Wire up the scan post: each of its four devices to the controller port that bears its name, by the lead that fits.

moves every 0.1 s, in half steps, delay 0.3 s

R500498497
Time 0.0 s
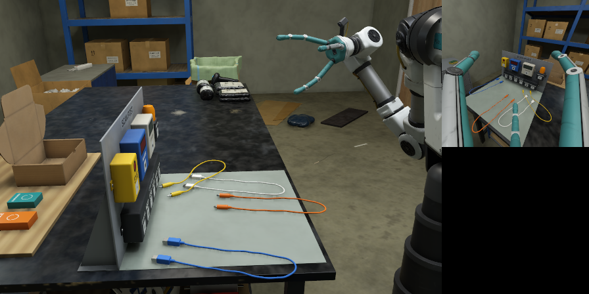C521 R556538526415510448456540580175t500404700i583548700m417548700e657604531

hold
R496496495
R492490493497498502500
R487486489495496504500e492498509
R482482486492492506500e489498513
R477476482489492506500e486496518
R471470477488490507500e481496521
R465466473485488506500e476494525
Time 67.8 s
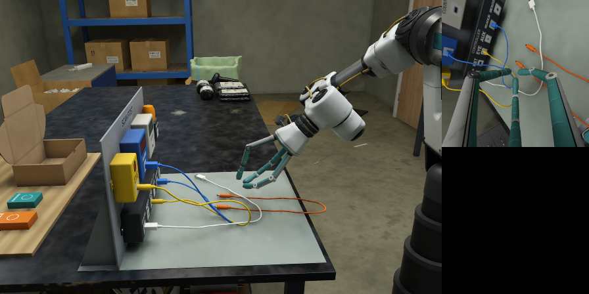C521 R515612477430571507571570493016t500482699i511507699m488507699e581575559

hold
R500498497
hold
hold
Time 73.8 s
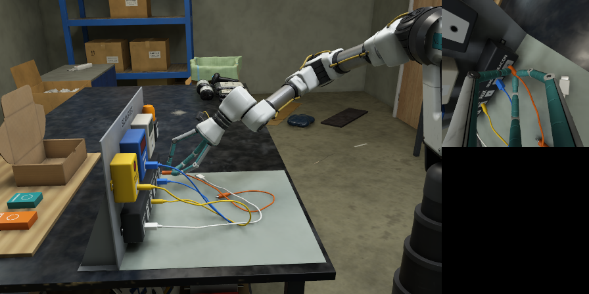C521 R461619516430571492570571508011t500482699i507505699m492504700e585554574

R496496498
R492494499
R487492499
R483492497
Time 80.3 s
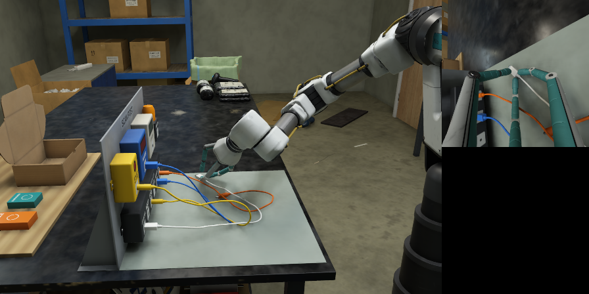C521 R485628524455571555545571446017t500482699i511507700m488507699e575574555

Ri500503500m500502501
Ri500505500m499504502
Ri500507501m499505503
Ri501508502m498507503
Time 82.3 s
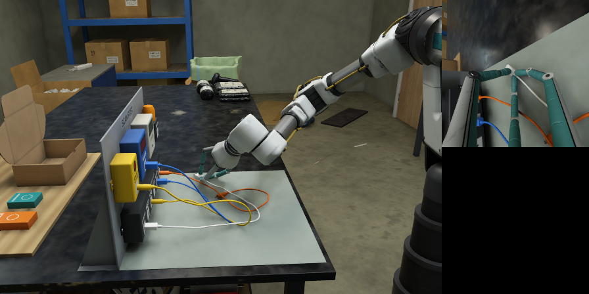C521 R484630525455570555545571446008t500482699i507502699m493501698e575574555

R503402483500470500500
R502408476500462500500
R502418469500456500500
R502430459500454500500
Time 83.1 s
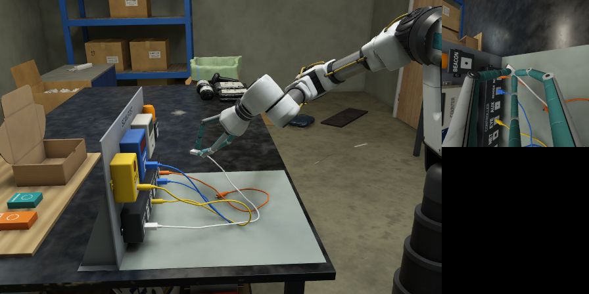C521 R484604517439571536560571463008t500482699i506502699m493501699e578563565

R492452442500454500500
R480452443500454500500
R456456450500456500500
R434462461500460500500
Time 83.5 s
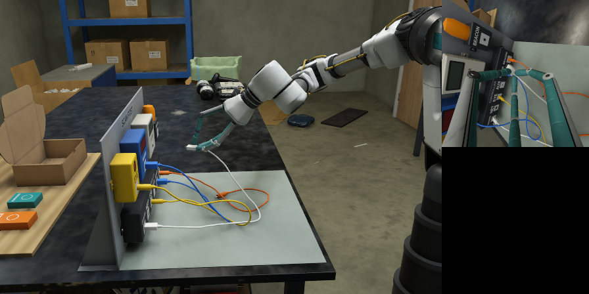C521 R483596507432571519568571482008t500482699i506502699m493501699e579558569

R427474475500472500500
R437484485
R461494491
hold
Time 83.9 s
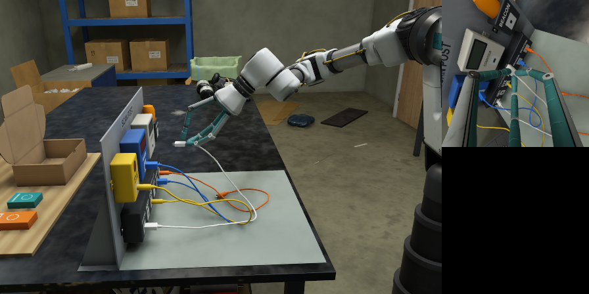C521 R474589497430571501571570500008t500482699i506502699m493501699e577552570

hold
hold
hold
R490496497499502496500
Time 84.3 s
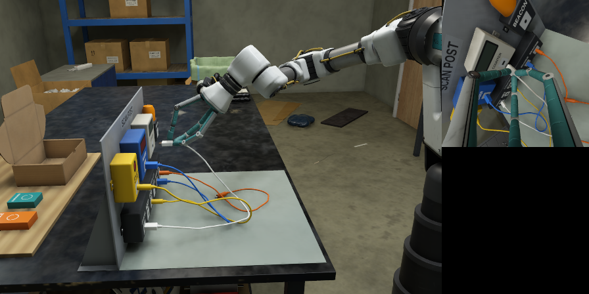C521 R467588496430571498571570503008t500482699i506502699m493501699e573551568

R479496495497502492500
R476496495
R485500493499500496500
R492500496
R494498495
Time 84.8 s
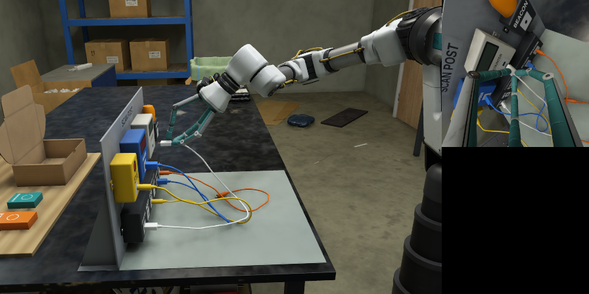C521 R466588496431572498572569501008t500482699i506502699m493501699e572551567

R492498496
R492498496
R493496498
hold
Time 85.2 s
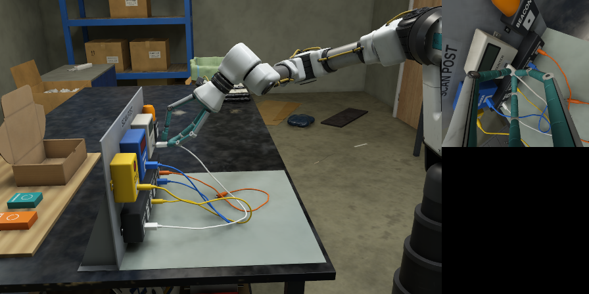C521 R463589496432574498574568501008t500482699i506502699m493501699e570550566

hold
hold
R503498498
R509498498
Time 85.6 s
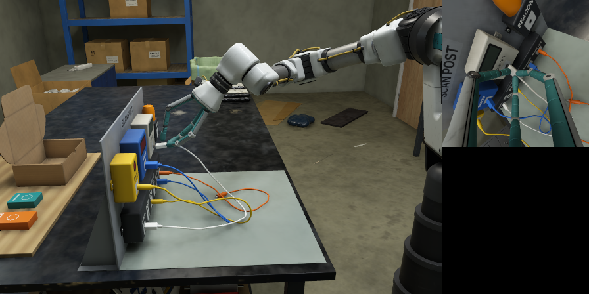C521 R463588496433574498574567501010t500482699i507505699m493504699e569550565

R516496498
R520492497
hold
hold
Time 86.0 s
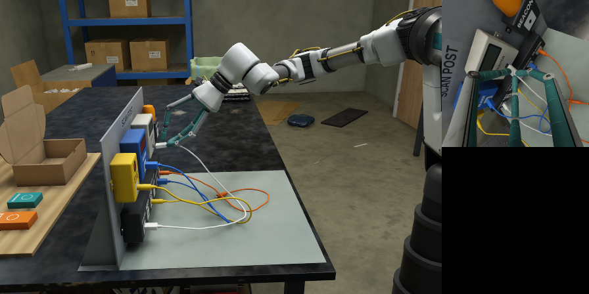C521 R463588496433574498574567501008t500482699i506503699m494503698e570550565

hold
hold
hold
hold
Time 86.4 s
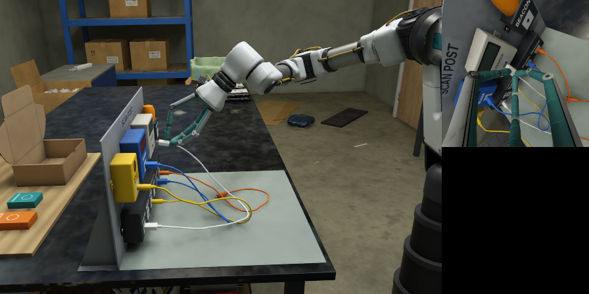C521 R465588495432574498574568501007t500482699i505502699m494503698e571550566

hold
hold
hold
hold
hold
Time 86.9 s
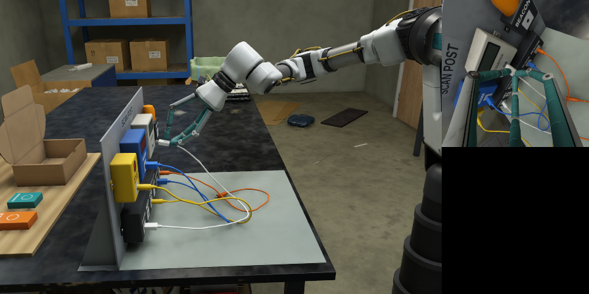C521 R465588495432574498574568501007t500482699i505502699m494503698e571550566

hold
R518502501
R534508509
R549528529501500502500
R554546547
R551566562500500503500
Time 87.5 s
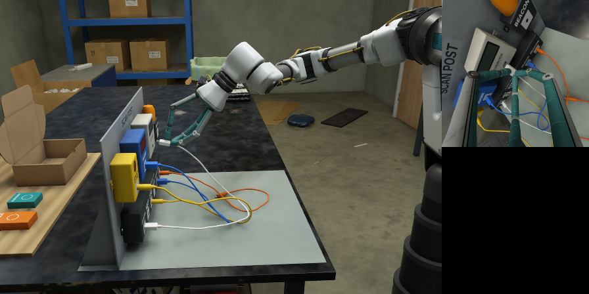C521 R466588496432574498574568501007t500482699i505502699m494503698e571550567

R545574571
R540578575500498503500
R536580576502498503500
R535582574
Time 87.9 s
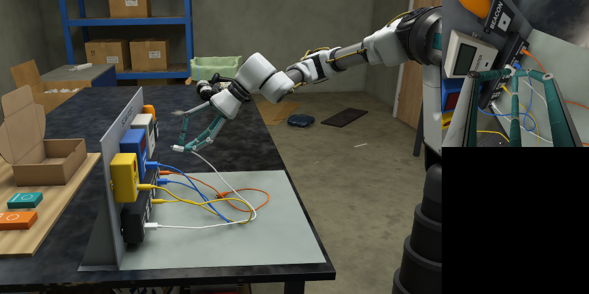C521 R475597505432573498573568501007t500482699i505502699m494503698e582551573

R534584569
R529586560500500503500
R524584549
R517572530
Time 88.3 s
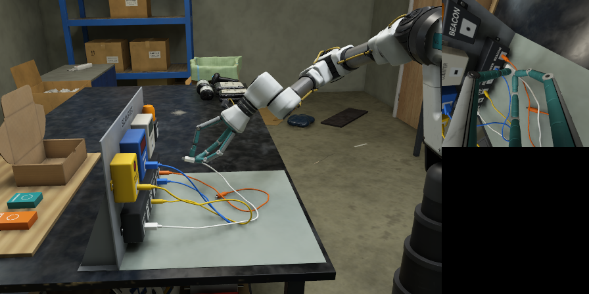C521 R481611518430572498572570502007t500482699i505502699m494503698e596552580

R509554513501500502500
R504530502
R502512499
hold
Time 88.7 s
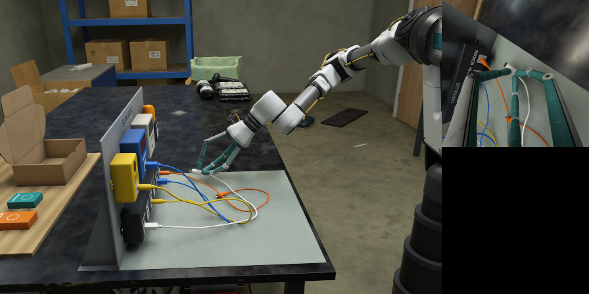C521 R485626526430571498571570502007t500482699i505502699m494502698e605553582

hold
hold
hold
hold
Ri508505500m492505500
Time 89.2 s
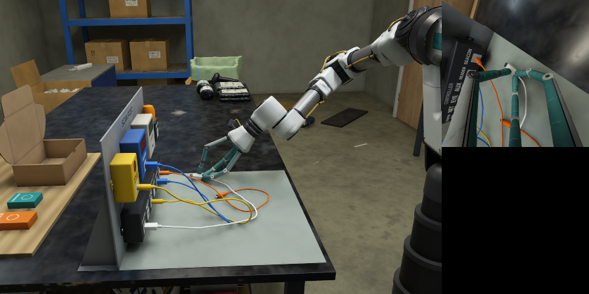C521 R485629527429571498571571502007t500482699i505502699m494502698e605554582

Ri513508499m487508499
Ri515508499m486508499
Ri506503500m494503500
Ri497498501m502499502
Ri493497502m506498502
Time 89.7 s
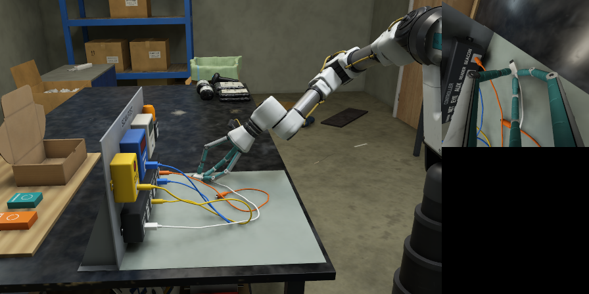C521 R485629527429571498571571502020t500482699i513508698m486507698e605554582

hold
Rm503499501
Ri499499500
hold
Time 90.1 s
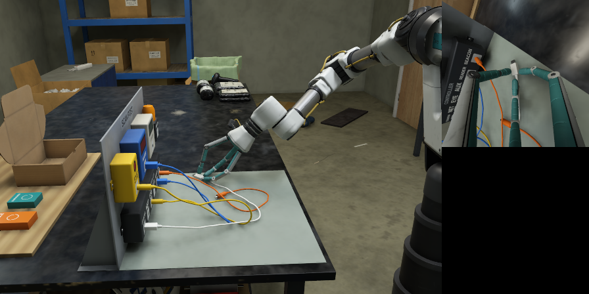C521 R485629527429571498571571502019t500482699i513507699m486507699e605554582

hold
R512484496500508500500
R522470493500516500500
R529462489500526500500
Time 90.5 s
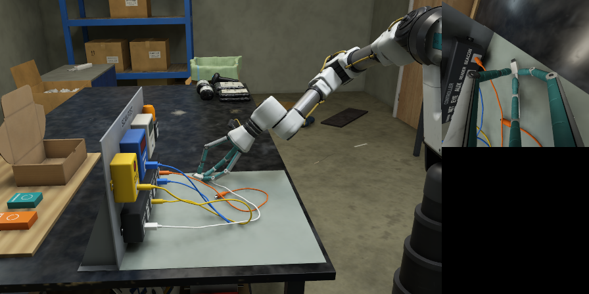C521 R485629527429571498571571502017t500482699i512507700m488506700e605554582

R527464485500534500500e483512490
R521468482500538500500
R516468478501540502500
R515470474501542502500
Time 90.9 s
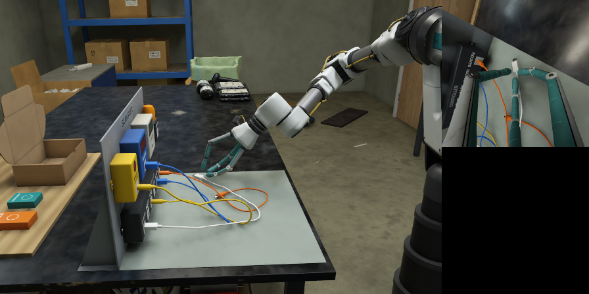C521 R488624526430571506571570494017t500482699i512507700m488506700e605554582

R513472471501542502500
R511476467502542499500
R508484467502540499500
R501502474502536499500
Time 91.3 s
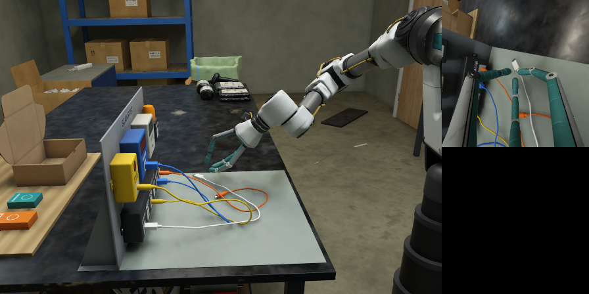C521 R491619524433571522567571477017t500482699i512506700m488506700e599560578

R495520486500530500500
R496520495
R499512498501508502500
hold
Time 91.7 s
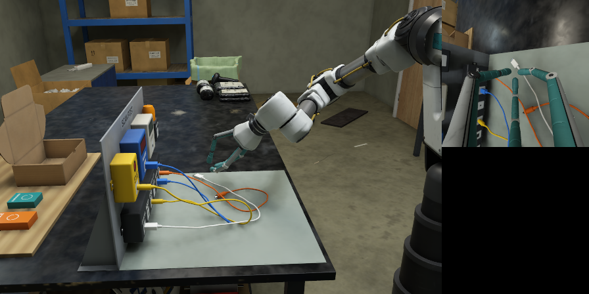C521 R493618520440571537560571463017t500482699i512506700m488506700e589569568

hold
R500498497500500500500
R499498498500502500500
R489508506499508498500
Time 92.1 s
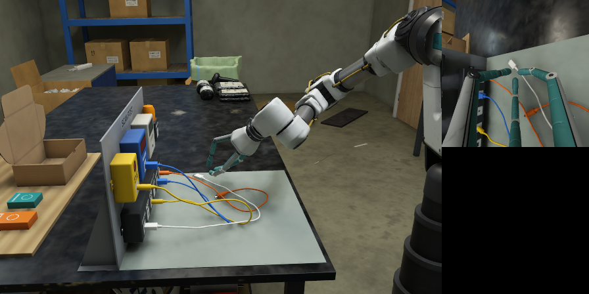C521 R492621520442570541558571460017t500482699i512506700m488506700e586572564

R477518512499512498500
R466528518500514500500
R464532522500514500500
R470532520
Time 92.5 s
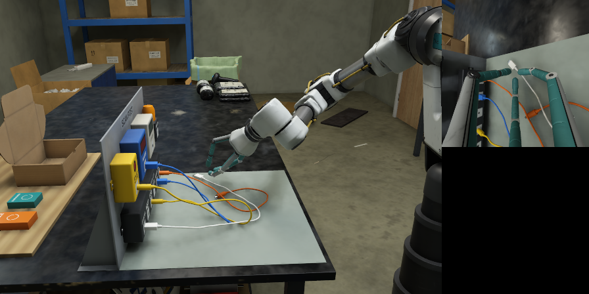C521 R491622521443571542557571458017t500482699i512506700m488506700e586573564

R477528517
R489522508
R497516502
hold
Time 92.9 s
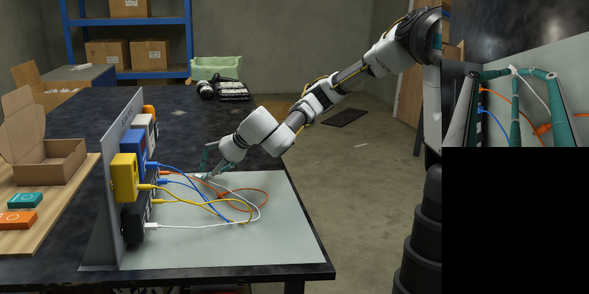C521 R485628525447571546554570454017t500482699i512506700m488506700e583575560

R502504499i500502500m500502500
Ri500505501m500505501
Ri500507501m499507501
Ri500509502m499510502
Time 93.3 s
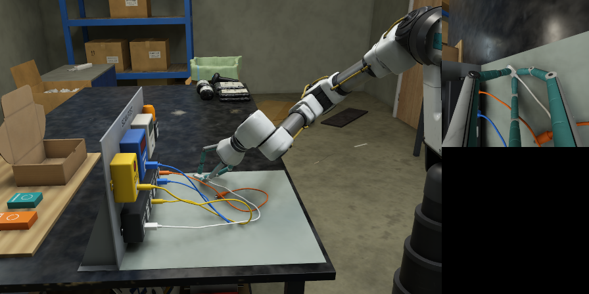C521 R484630526447571546554570454015t500482699i511504699m489504699e583575560

Ri487500498m512500498
Ri481497496m518497496
Ri484496497m515497497
Ri489500498m511500498
Ri490502498m511502498
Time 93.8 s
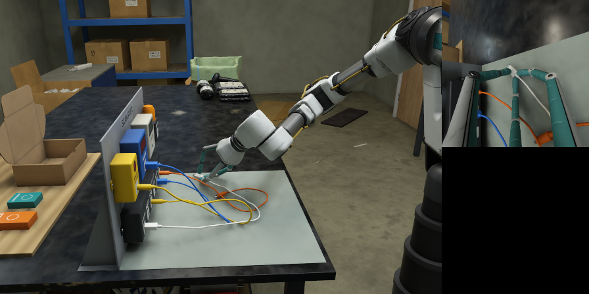C521 R484630526447571546554571454012t500482699i508505699m492505699e583575560

Ri490503498m510503498
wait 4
R503484498
R505462496
R504430489500492500500
R503404480500482500500i489498496m511498496
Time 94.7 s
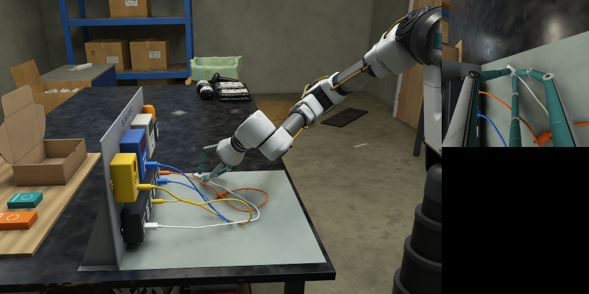C521 R484630526447571546554571454009t500482699i506504700m493504700e583575560

R502398466500470500500
R500402453500462500500
R501416444500458500500
R502424439500456500500
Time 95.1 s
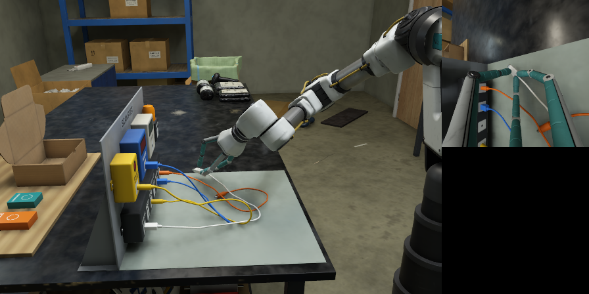C521 R484621525445571544556570456012t500482699i506507700m493507700e582572562

R502432439500454500500
R501434437500454500500
R493432436500454500500
R480434435500456500500
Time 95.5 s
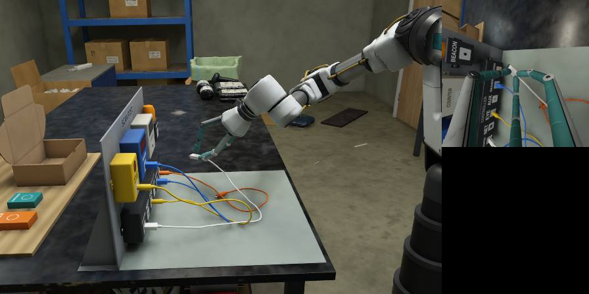C521 R483605515436571529565570470011t500482699i506506700m493506700e582565567

R454440444500458500500
R432452455500462500500
R427468472500474500500
R435484483
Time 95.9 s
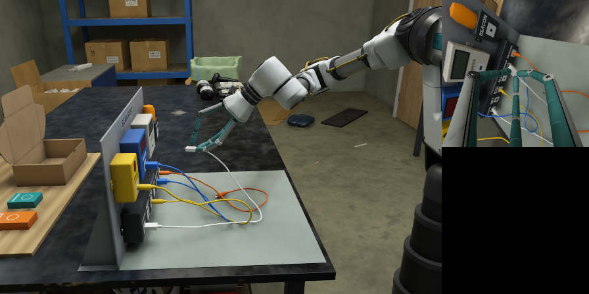C521 R482594503431571511570570490011t500482699i506506700m493506700e581559569

R460494492
hold
hold
hold
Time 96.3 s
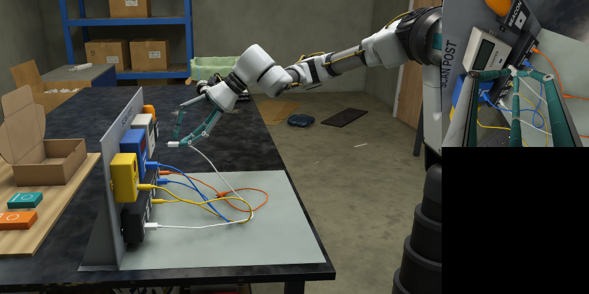C521 R470588496430572499572570502011t500482699i506506700m493506700e575555567

hold
R488492497501498494500
R476488495500496490500
R475490493
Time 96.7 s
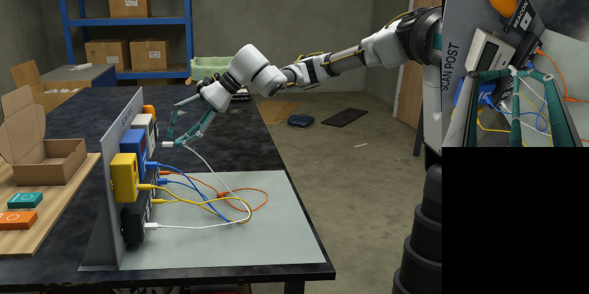C521 R467588496430571498571570502011t500482699i506506700m493506700e574555566

R484496495501498494500
R494500495
R495500496
R492500496
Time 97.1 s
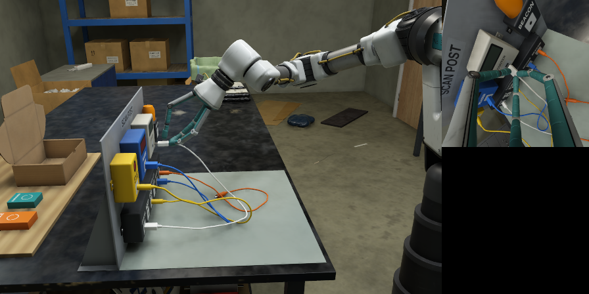C521 R464587496433574497574567503011t500482699i506506700m493506700e571553565

R490496497
hold
hold
R498498497
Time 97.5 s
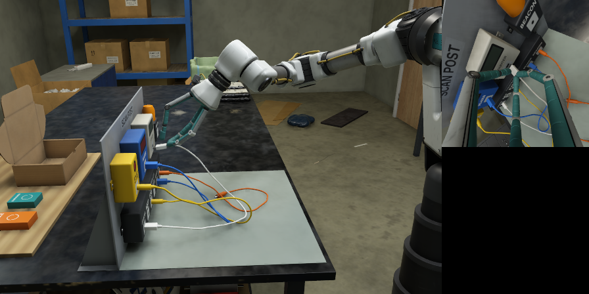C521 R462588495434575497575566504011t500482699i505507700m494507700e569553564

hold
hold
R519500499
R544502502
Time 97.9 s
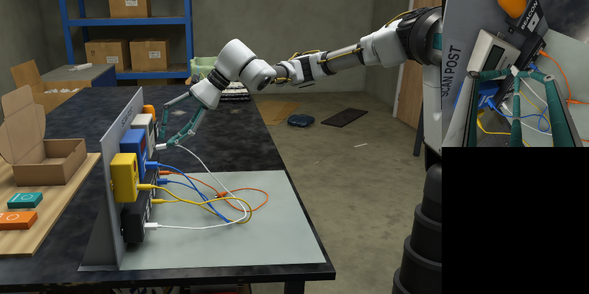C521 R462587495434575497575566504012t500482699i505509700m494508700e569553564

R581510512500502503500
R602520524
R598544545500502503500
R576564563500500503500
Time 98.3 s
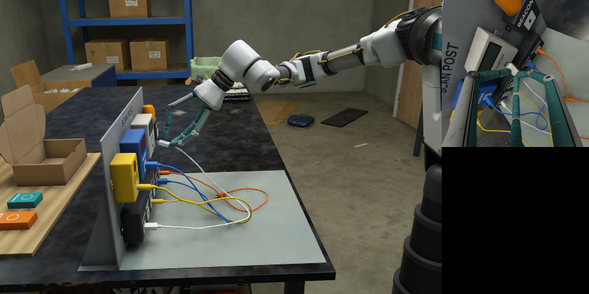C521 R466588496434575497575566504010t500482699i505507700m494506700e570553565

R547582580500500503500
R524590587500500503500
R509594590500500503500
R505596588501500504500
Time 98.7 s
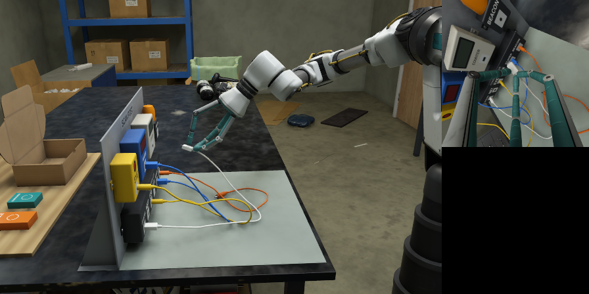C521 R481596504432573498573568503010t500482699i505507700m494505700e585554574

R510598577
R513598562
R512576536
hold
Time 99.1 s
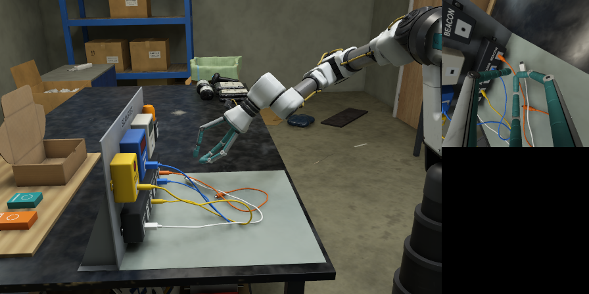C521 R483613520431572498572569502009t500482699i504507700m495505699e600553581

hold
hold
Ri505499499m494501500
Ri507500500m493502500
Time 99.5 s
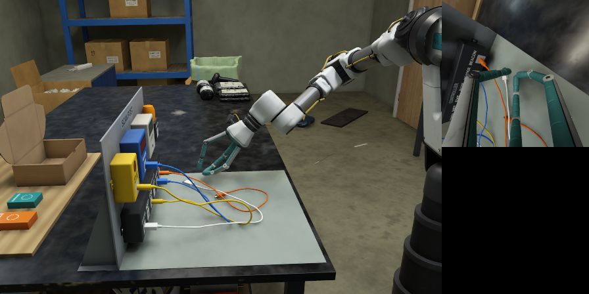C521 R485625527430572498572570503009t500482699i504507700m495505699e606555582

Ri507500500
hold
hold
hold
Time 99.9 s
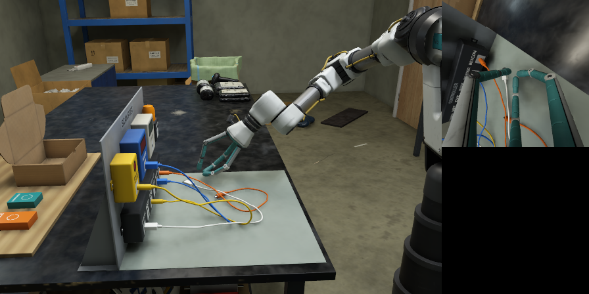C521 R485625527430572498572570503014t500482699i509506699m490506699e606555582

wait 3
R502480486500508500500
R503464473500516500500
R502456459500528500500
R503464453501536502500
R502474449501542502500
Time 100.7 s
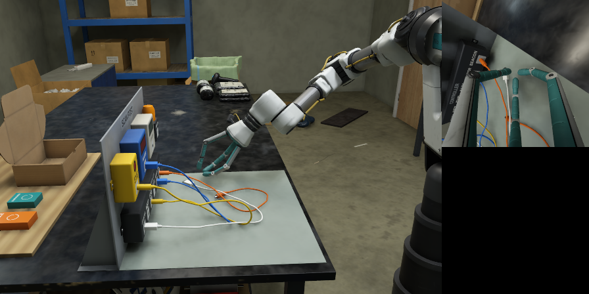C521 R485624526430572499572570501017t500482699i511507699m489507699e606555582

R500482450501544502500
R500484450500544500500
R500488450500544500500
R500490450501544502500
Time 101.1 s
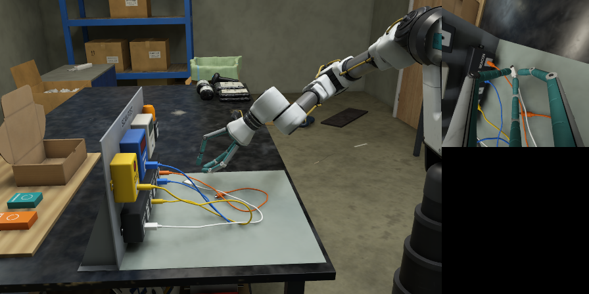C521 R485618519431571514570570486017t500482699i511507699m489507699e598562576

R499490451501544502500
R497494452501544502500
R495498459501544502500
R493516473502538499500
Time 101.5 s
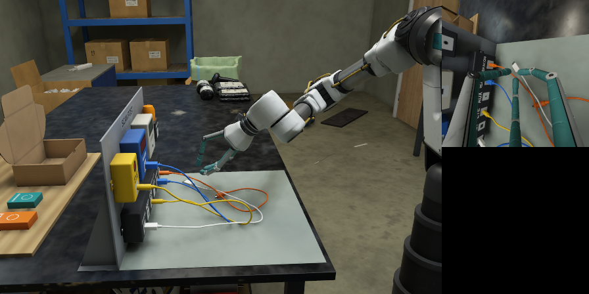C521 R485616512437571532563570467017t500482699i511507699m489507699e585573563

R490532490502530499500
R493528500500518500500
hold
hold
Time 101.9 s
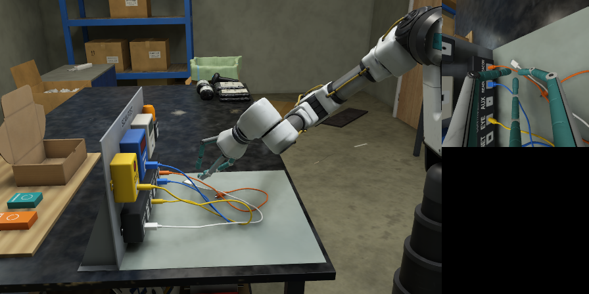C521 R484618507447571546553570453017t500482699i511507699m489507699e575581547

hold
R493508510503494500500
R484520522503486500500
R475530533501484502500
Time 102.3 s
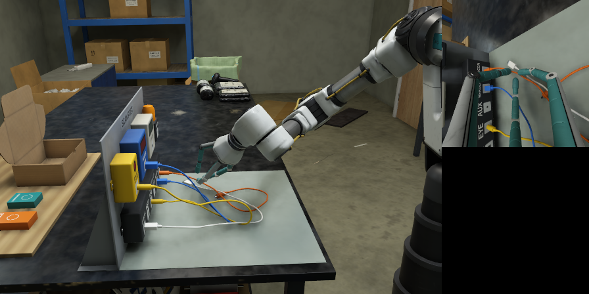C521 R483621508450571549550570450017t500482699i511507699m489507699e573583543

R473534535500484500500
R476532528
R481526519
R489520508
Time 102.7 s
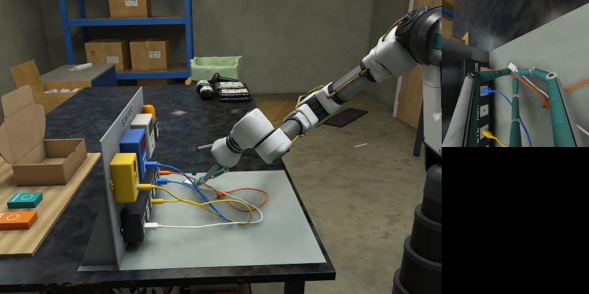C521 R480625512446570546553571454017t500482699i511507699m489507699e575582547

R496516501
hold
Rm499501502
Ri500504502m498503503
